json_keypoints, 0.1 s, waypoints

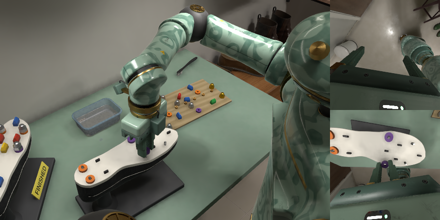R 432 -53 196, 0 1 -100, -33 -95 -1, 20. L 202 580 301, 0 0 -100, 0 -100 0, 110. Base. Camera 273 466 787, 16 -74 -66, -97 -23 2
{"right": {"points": [432.8, -54.2, 315.8, 439.0, -34.5, 195.9, 426.0, -72.0, 195.7]}, "left": {"points": [202.2, 579.5, 420.6, 202.1, 514.5, 300.6, 202.1, 644.5, 300.6]}, "base": [0.0, 0.0, 0.000]}

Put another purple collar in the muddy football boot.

{"right": {"points": [432.1, -53.9, 315.1, 436.0, -43.6, 195.2, 429.5, -62.8, 195.0]}, "left": {"points": [202.1, 579.7, 420.4, 202.0, 514.7, 300.4, 202.0, 644.7, 300.4]}, "base": [-0.1, -0.1, 0.000]}
